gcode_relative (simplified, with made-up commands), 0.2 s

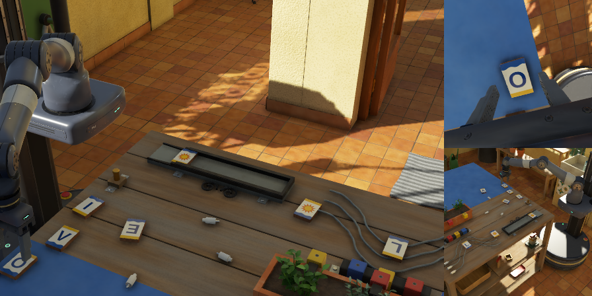R 394 -601 54, 0 -7 -100, -100 2 -1, 65. Base. Camera 1228 -1261 962, -37 74 -56, 89 45 0

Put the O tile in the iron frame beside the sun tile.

G91 G1 X1.4 Y1.9 Z-5.0 A-0.4 B-0.2 C0.0 S65.2
